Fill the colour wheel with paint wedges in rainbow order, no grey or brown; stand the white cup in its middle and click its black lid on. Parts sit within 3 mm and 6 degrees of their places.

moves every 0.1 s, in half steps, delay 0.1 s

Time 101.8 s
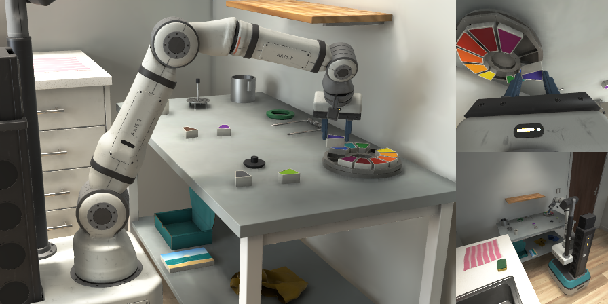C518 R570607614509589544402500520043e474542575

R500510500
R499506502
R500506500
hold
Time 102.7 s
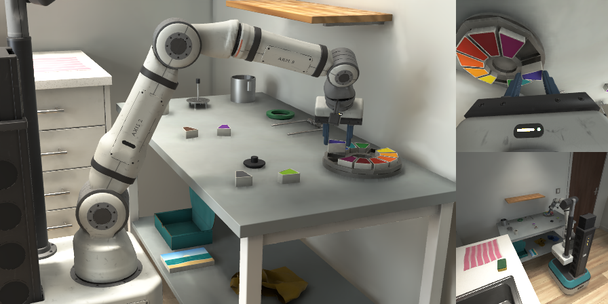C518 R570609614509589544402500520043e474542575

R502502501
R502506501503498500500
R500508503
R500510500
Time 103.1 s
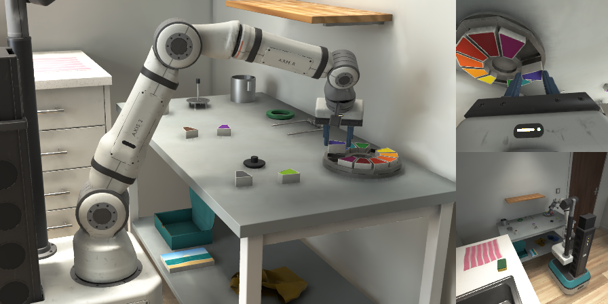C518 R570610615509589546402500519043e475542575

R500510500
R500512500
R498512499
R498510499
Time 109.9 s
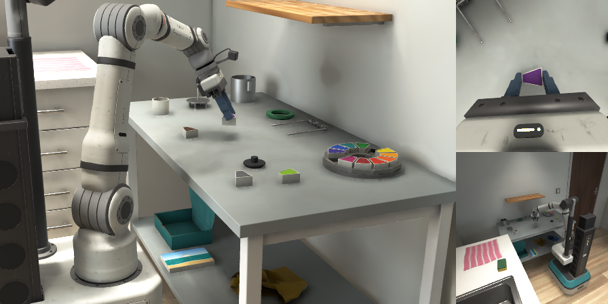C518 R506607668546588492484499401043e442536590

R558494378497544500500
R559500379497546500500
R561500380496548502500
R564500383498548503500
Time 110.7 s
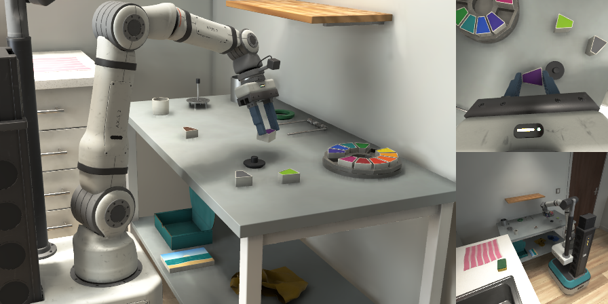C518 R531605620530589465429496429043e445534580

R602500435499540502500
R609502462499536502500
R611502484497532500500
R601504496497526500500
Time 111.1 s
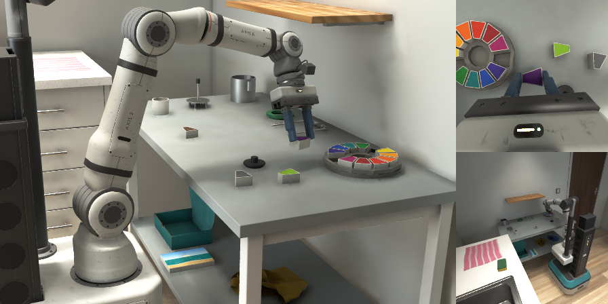C518 R550605606517589458412495453043e461538585

R585506497500520500500
R562508497500512500500
R544508498500508500500
R523510500
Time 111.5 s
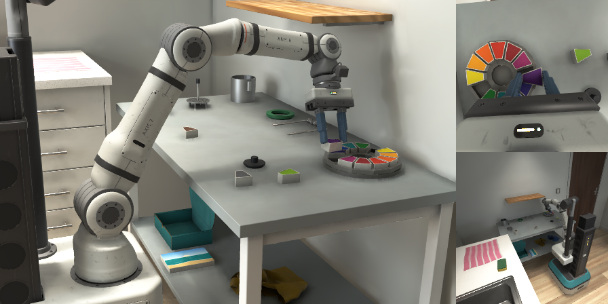C518 R569606605509589455406493467043e481549592

R508512499
R500510500
R500510500
hold
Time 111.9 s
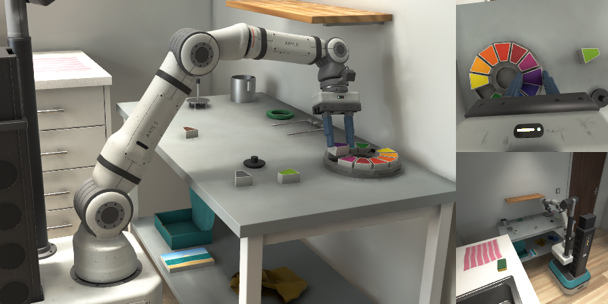C518 R571608605509589455405494468043e482549592

R500504500
hold
hold
hold
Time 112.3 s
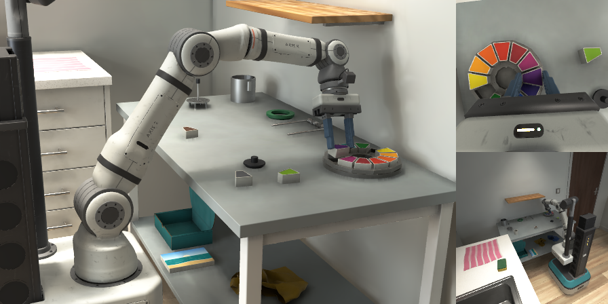C518 R571609605509589455405494468043e482549592

hold
R500502497500500497500
R501504496
R501508496501500498500
R501510498
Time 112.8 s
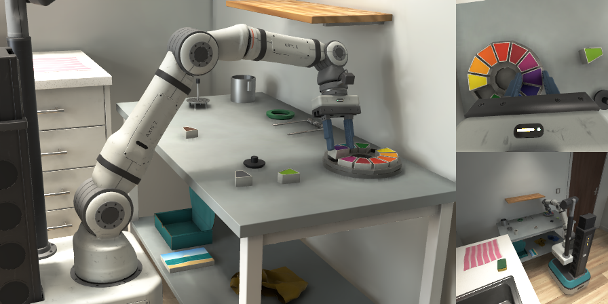C518 R571610604510589455405495468043e482549592

R500512500
R499512502
R500512500
R500510500
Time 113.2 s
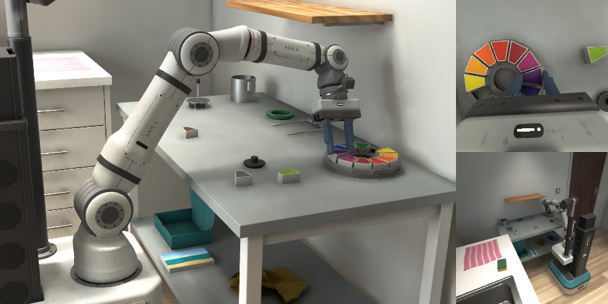C518 R572613604510589456405495468043e482549592

R500512500
R500510500
R500506500
hold
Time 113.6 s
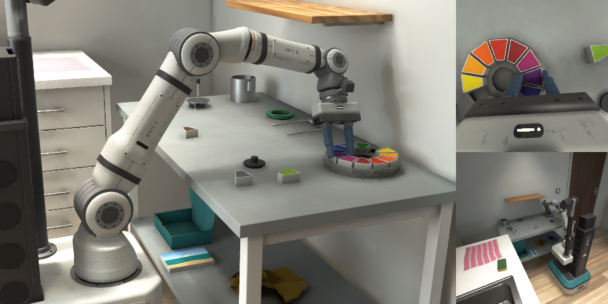C518 R572614604511589456405495468043e482549592

hold
hold
R500500500500500500500
hold
hold
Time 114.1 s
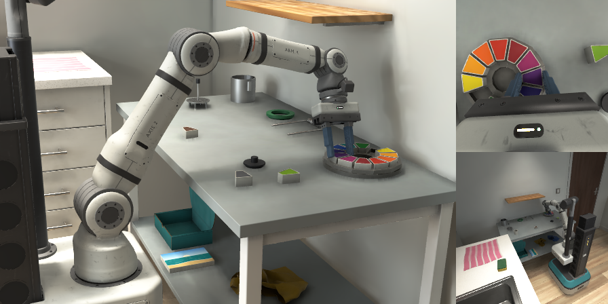C518 R572614605511589456405496468043e482549592

hold
R500500500500500500516
hold
hold
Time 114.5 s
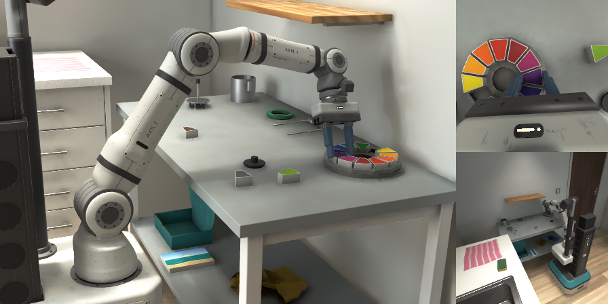C518 R572614605511589456405496468043e482549592

hold
hold
hold
R500496500
R498486499
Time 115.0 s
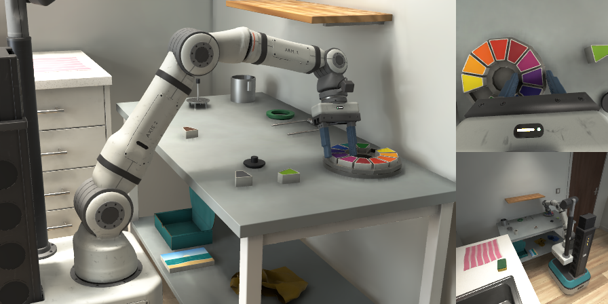C518 R572615605511589456405496468059e482549592

R492476494500498500500
R475472483500496500500
R453476469500494500500
R428482453500488497500
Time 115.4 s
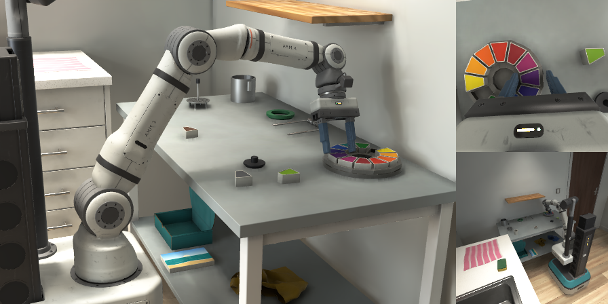C518 R568610602512589456406495466059e476545589

R414490442501484496500
R410494439501482496500
R415498443498484496500
R420502447498486496500
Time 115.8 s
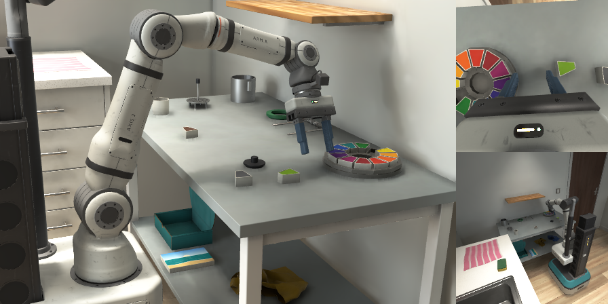C518 R551609591519589458410498456059e455536579

R428504450500488497500
R445506460498492499500
R464508475
R483510489499498502500
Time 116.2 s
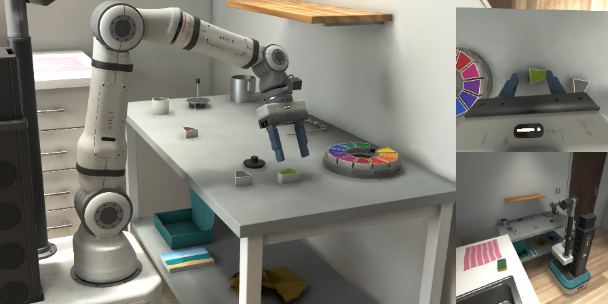C518 R538610582524588458414500449059e441533572

R495508496
R500506500
hold
hold
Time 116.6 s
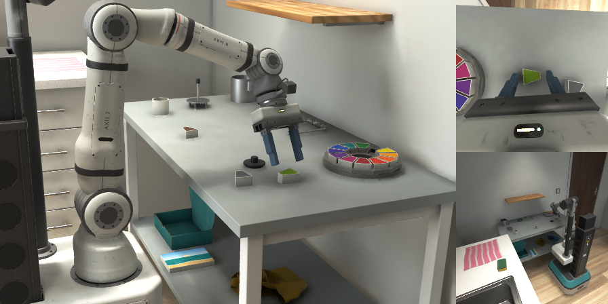C518 R537611581524588458414499449059e440533572

R500500500
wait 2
R502516501501500498500
R503530500
R504534498
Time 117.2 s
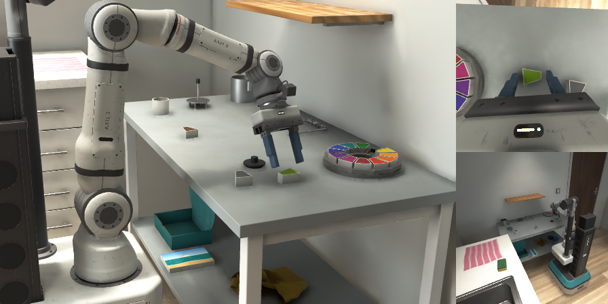C518 R537613581524588459414500449059e441533572

R501524498500500500478
R500514500
hold
hold
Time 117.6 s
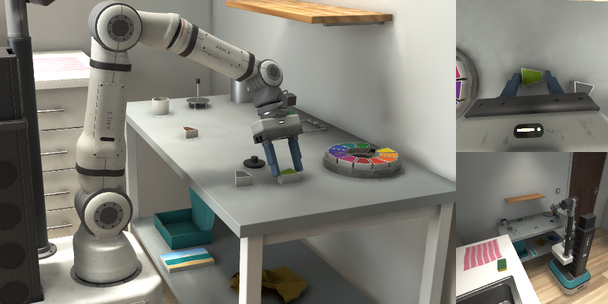C518 R537618581525588459414500449049e442533573

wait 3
R500500500500500500493
R500500500500500500504
hold
hold
R502480501
R506462505
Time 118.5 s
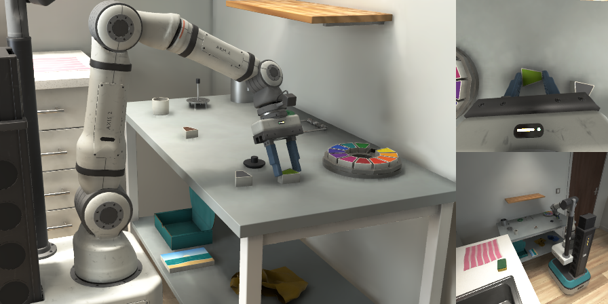C518 R537618581524588459414500449043e442533573

R528446516500498500500
R553446533500494500500
R582458550500490500500
R600472561500486500500
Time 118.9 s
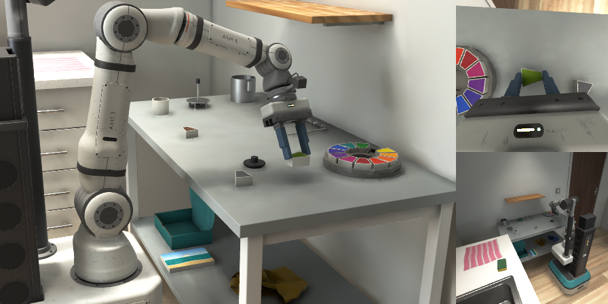C518 R547606587526588460416500446043e449534576

R612488568500484500500
R612494568500482497500
R613500569500480497500
R611500569501480498500
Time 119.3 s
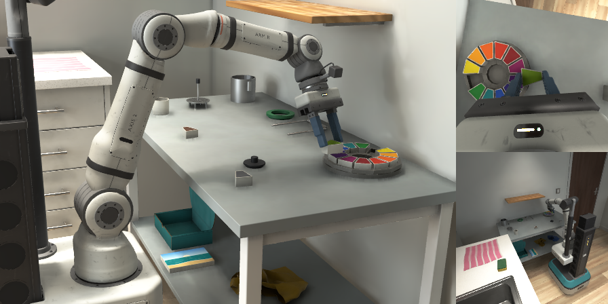C518 R567605599530588462422499437043e464539583

R607502571501482498500
R598502570501484498500
R582502567500486497500
R564504558500488497500
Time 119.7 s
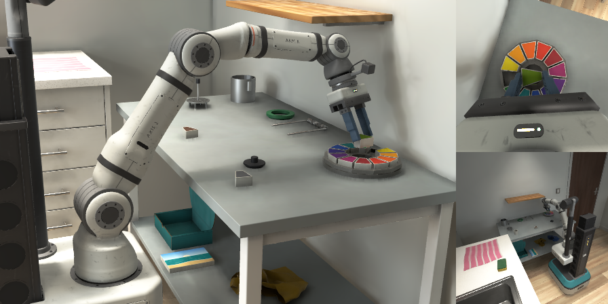C518 R588605613534588466430499428043e482550593

R545504547501492498500
R530508533500496500500
R517510518500498500500
R505510506
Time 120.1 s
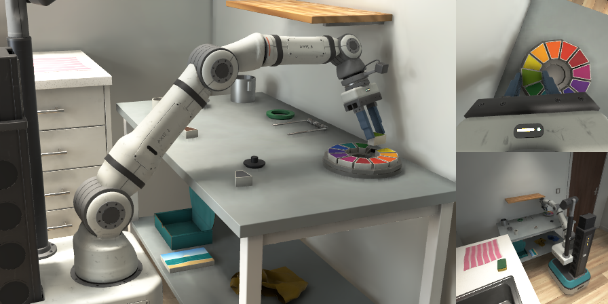C518 R597607622535588468434499425043e493560600

R500508500
R500508500
R500506500
hold
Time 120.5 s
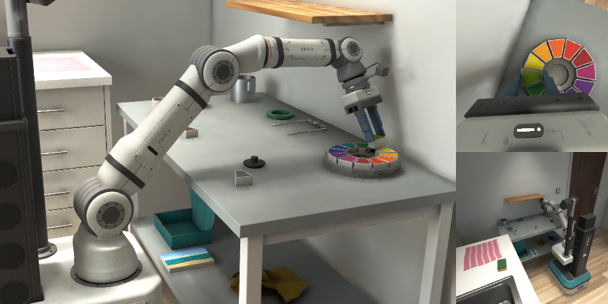C518 R597609622536588468434500425043e493560600

hold
R498500499
hold
hold
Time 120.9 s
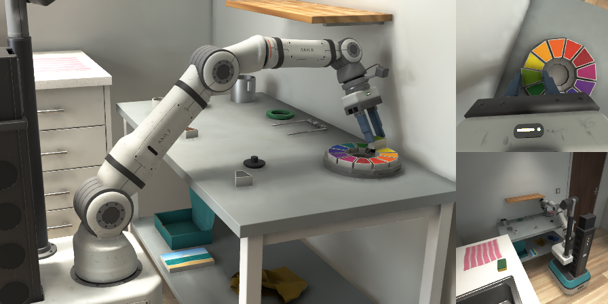C518 R597609622536588468434500425043e493560600

R500498500
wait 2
R500502500
R499506502
R499508502
R498508499
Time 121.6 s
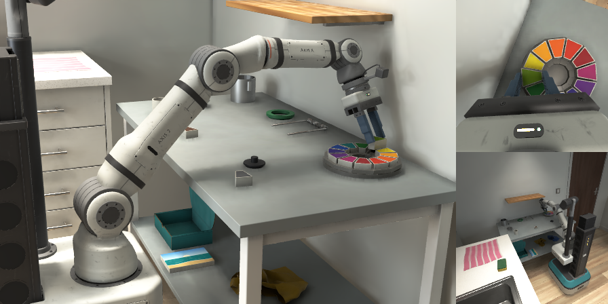C518 R597609622536588468434500425043e493560600

R498508499
R500510500
R500510500
R500510500
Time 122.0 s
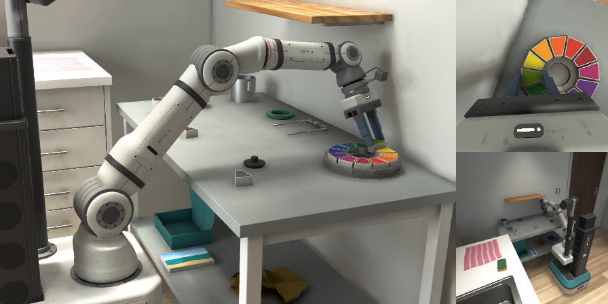C518 R597612622536588468434500425043e493560600

R500508500
R500508500
R500510500
R498508499
